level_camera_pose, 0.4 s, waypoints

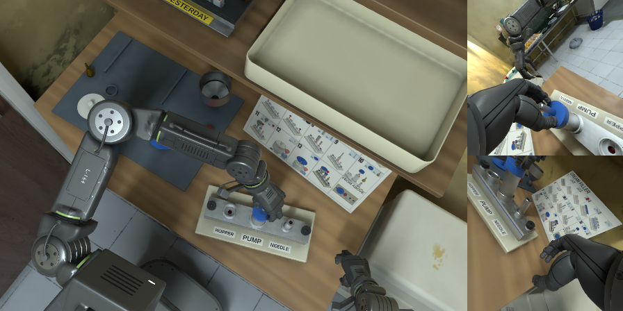R 334 1125 87, -1 100 0, -4 0 100, 33, tips 13 17 104, 20 62 105, 5 62 105, -8 34 55, -18 32 50. L 129 1060 231, -2 100 0, -77 -1 64, 25, tips 14 -21 105, 21 -60 106, 5 -59 106, -9 -34 56, -17 -33 50. Base. Camera 1251, 5 94 33, 100 -5 0
R584781272499600500496500600033t500500500i500500500m500500500r500500500l500500500 L532765308498600500423499564025t500500500i500500500m500500500r500500500l500500500 B500500500

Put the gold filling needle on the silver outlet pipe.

R583781272500600501497499600033t501500500m500499499 L523751315500600500423500564026t499500499i499500500m500500499
